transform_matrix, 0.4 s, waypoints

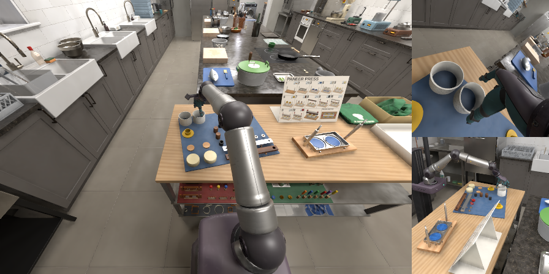R 772 201 948, 0 0 -100, 92 38 0, 94, tips 15 -9 124, 23 98 127, 6 103 125, -10 40 66, -22 39 59. Base. Head 0 48. Camera 22 154 1511, 67 0 -74, 0 -100 0
matrix: -0.382 0.924 0.000 0.772 0.924 0.382 -0.003 0.201 -0.003 -0.002 -1.000 0.948; gripper: 0.094; thumb: 0.015 -0.009 0.124; index: 0.023 0.098 0.127; middle: 0.006 0.103 0.125; ring: -0.010 0.040 0.066; little: -0.022 0.039 0.059
base: 0.000 0.000 0.000
head: -0.002 0.836

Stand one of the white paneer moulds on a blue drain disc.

matrix: -0.382 0.924 -0.002 0.772 0.924 0.382 0.004 0.201 0.005 0.000 -1.000 0.925; gripper: 0.088; thumb: 0.015 -0.004 0.124; index: 0.023 0.099 0.126; middle: 0.006 0.098 0.125; little: -0.021 0.039 0.059
